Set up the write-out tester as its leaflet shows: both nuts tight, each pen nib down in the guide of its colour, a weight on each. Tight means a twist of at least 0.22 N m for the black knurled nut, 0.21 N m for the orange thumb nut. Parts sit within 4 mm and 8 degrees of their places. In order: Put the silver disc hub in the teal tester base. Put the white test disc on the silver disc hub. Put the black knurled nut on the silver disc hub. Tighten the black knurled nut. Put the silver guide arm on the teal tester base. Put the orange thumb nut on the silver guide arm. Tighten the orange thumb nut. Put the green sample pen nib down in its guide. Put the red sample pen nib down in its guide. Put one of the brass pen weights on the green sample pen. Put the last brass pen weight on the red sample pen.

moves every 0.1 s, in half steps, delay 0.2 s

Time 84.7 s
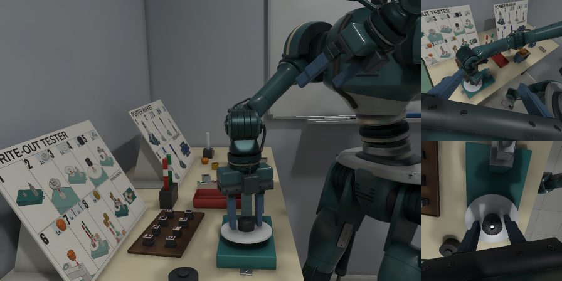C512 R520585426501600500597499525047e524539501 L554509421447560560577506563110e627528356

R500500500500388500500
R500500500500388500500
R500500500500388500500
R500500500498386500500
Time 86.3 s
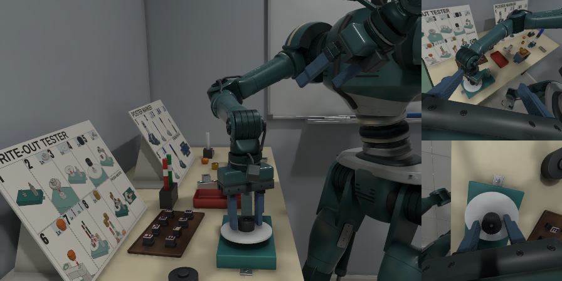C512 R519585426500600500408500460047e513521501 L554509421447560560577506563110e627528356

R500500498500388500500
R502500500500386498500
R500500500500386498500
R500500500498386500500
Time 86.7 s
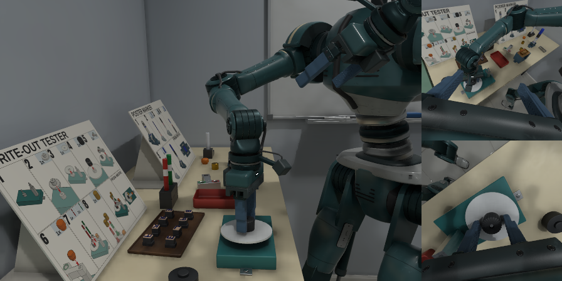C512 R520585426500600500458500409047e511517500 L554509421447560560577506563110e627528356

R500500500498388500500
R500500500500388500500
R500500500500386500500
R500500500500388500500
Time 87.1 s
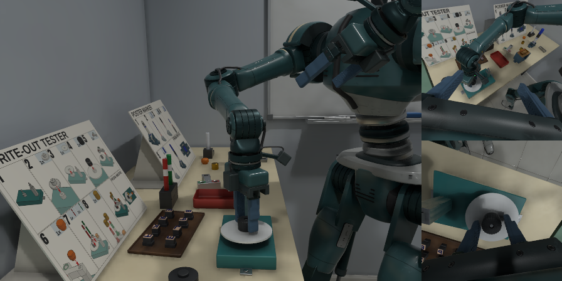C512 R520585426500600500548499413047e510514500 L554509421447560560577506563110e627528356

R500500500500394500500
R500500500500434500500
R500500500500474500500
hold
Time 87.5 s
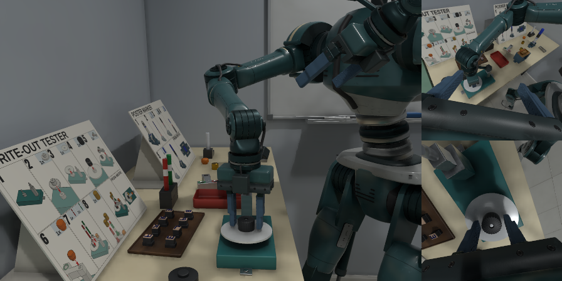C512 R520585426500600500596500472047e510511499 L554509421447560560577506563110e627528356

R500500500500500500460
R500500500500502500460
R500500500500502500460
R500500500500500500462
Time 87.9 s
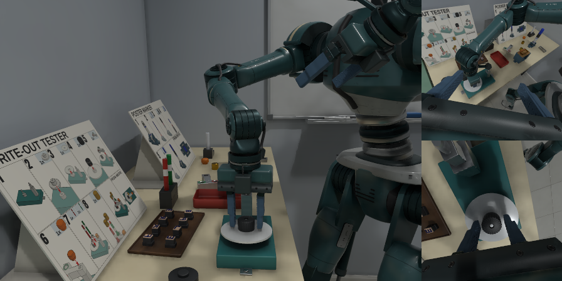C512 R520585426501600500597499476047e510511498 L554509421447560560577506563110e627528356

hold
hold
R500500500500508500500
R500500500500546500500
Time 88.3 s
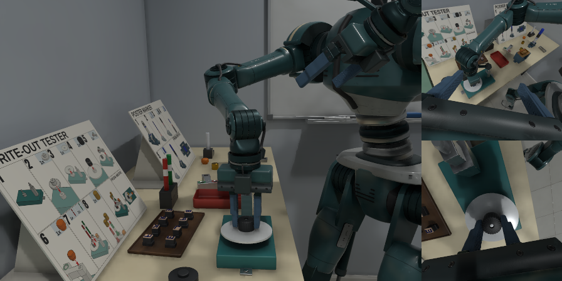C512 R520585426500600500597500476035e510511498 L554509421447560560577506563110e627528356

R500500500500588500500
R500500500500608500500
R500500500500614500500e503518505
R500500500500612500500
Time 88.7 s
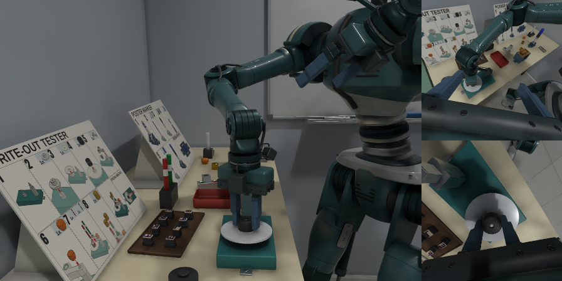C512 R519585426500600500584500446035e510512499 L554509421447560560577506563110e627528356

R500500500502612500500
R500500500502614500500
R500500500502614500500
R500500500502612500500
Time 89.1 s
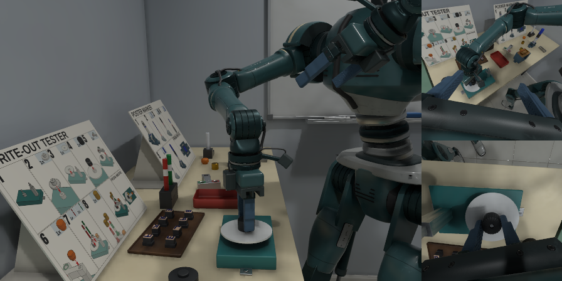C512 R519585426500600500516500401035e511515500 L554509421447560560577506563110e627528356

R500500500502614500500
R500500500502612500500
R500500500501612498500
R500500500501612498500e509522502
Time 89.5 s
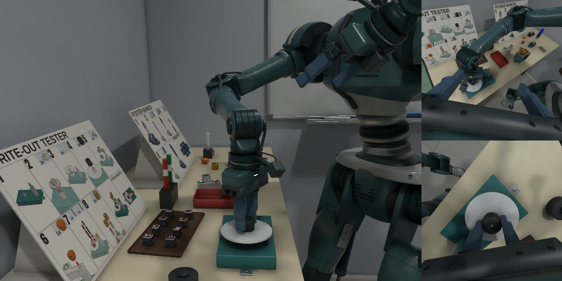C512 R520585426500600499430499429035e511518500 L554509421447560560577506563110e627528356

R500500500501614498500
R500500500501614498500
R500500500500614498500
R500500500500612498500
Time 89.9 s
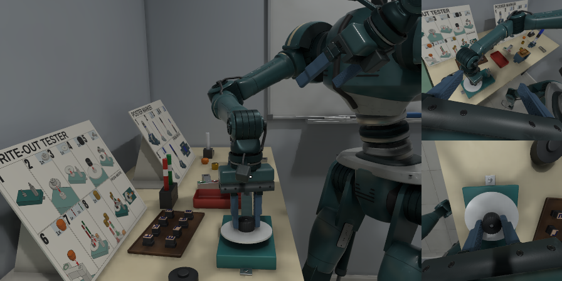C512 R520585426500600500400500504035e513522501 L554509421447560560577506563110e627528356

R500500500500612498500
R500500500500614498500
R500500500500614498500e515526501
R500500500500614498500
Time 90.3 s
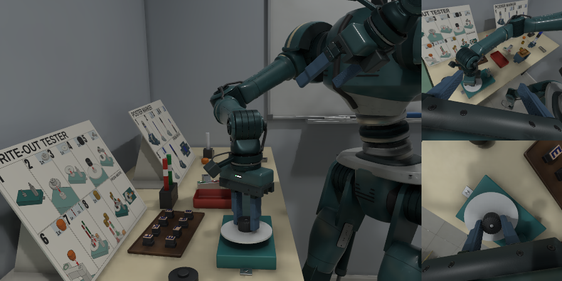C512 R520585426500600500435500576035e515526501 L554509421447560560577506563110e627528356

R498500500500612500500
R498500500500612500500
R499500502500614500500
R499500502502612500500
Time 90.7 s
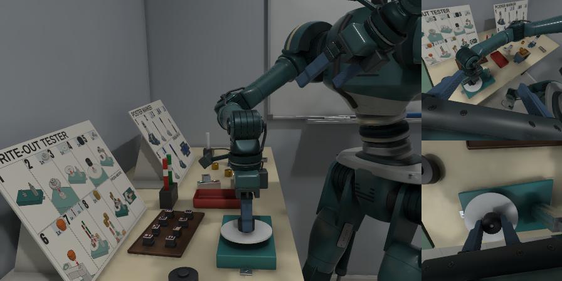C512 R520585426500600500503500600035e518531501 L554509421447560560577506563110e627528356

R499500502502612500500
R499500502502614500500e524530497
R499500502502606500500
R499500502502566500500
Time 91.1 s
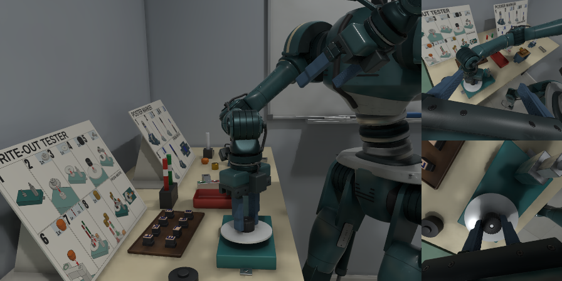C512 R520585426500600500582500557035e521536501 L554509421447560560577506563110e627528356

R499500502501526498500
hold
hold
R499500502501498498514
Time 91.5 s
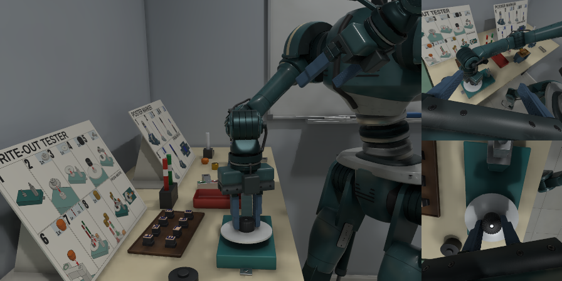C512 R520585426500600499598500519035e525540501 L554509421447560560577506563110e627528356

R499500502501498498512
hold
hold
R502500500500492500500
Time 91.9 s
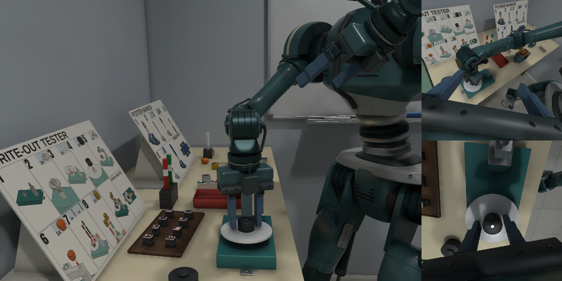C512 R519585426500600500598500519047e525540501 L554509421447560560577506563110e627528356

R502498500500454500500
R502498500500410500500
R500500500498390500500
R500500500498388500500
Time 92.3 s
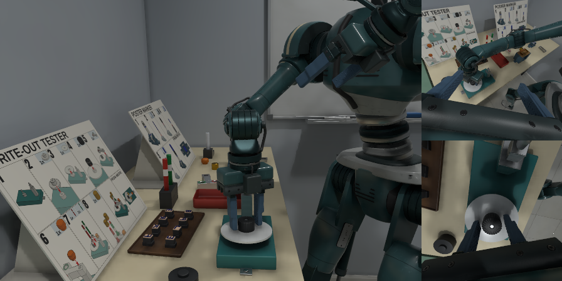C512 R520585426501600500595499532047e524539501 L554509421447560560577506563110e627528356

R500500500500386500500
R500500500500388500500
R500500500500388498500
R500498500498386499500
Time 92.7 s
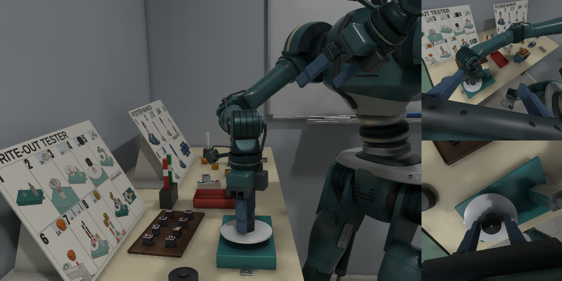C512 R520585426500600500540500592047e519533501 L554509421447560560577506563110e627528356

R500498500498388500500
R500500498498388500500
R500500498500386500500
R500500500500386500500
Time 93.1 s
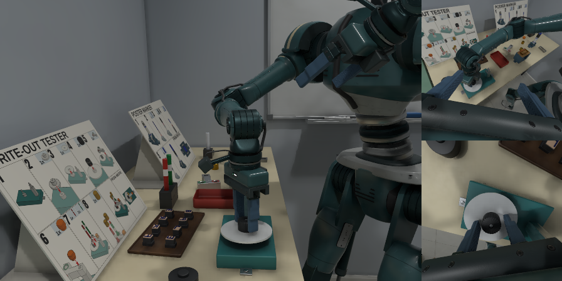C512 R520585426500600500450500587047e516528501 L554509421447560560577506563110e627528356

R500500500500386500500
R500500500500388500500
R500498498498388500500
R502500500498388500500
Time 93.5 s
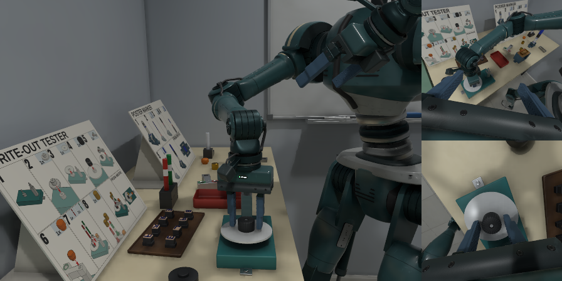C512 R520585426500600500405500530047e513523501 L554509421447560560577506563110e627528356

R500500500500386500500e498492499
R500500500500386500500
R500500500500386498500
R500498500500388500500
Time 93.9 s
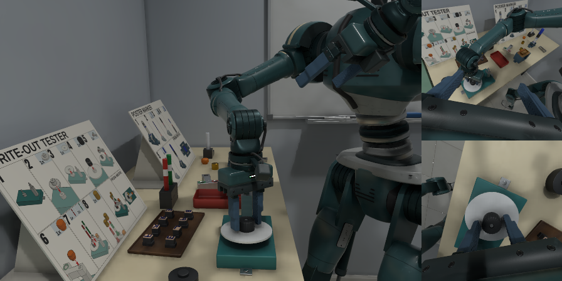C512 R520585426500600500419500441047e512519500 L554509421447560560577506563110e627528356

R500498500500386500500
R502500500500386500500
R500500500500386500500
R500500500500386500500
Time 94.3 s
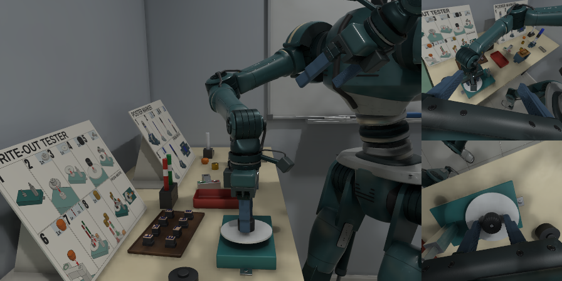C512 R520585426500600500489500401047e511516500 L554509421447560560577506563110e627528356

R500500500500388500500
R500500500500388498500
R500500500500386500500
R500500498498394500500
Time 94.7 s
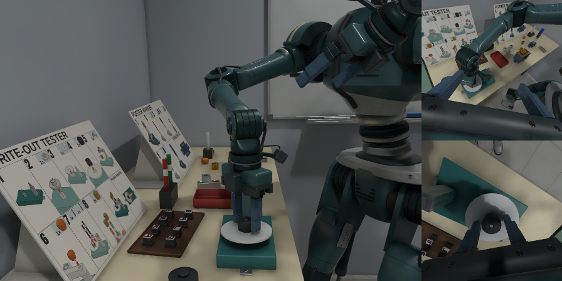C512 R520585426500600500566500425047e510513499 L554509421447560560577506563110e627528356

R500500500500432500500
hold
hold
R500500500500500500460
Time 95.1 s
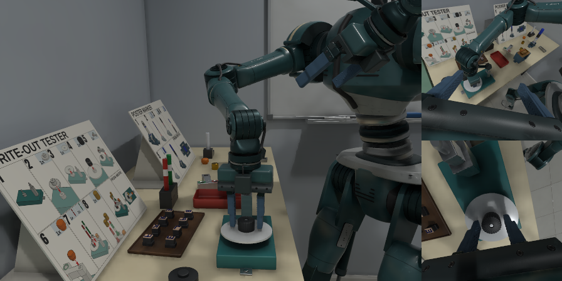C512 R520585426500600500597500477047e510511498 L554509421447560560577506563110e627528356

R500500500500500500460
R500500500500500500460
R500500500500500500465
R500500500500508500500
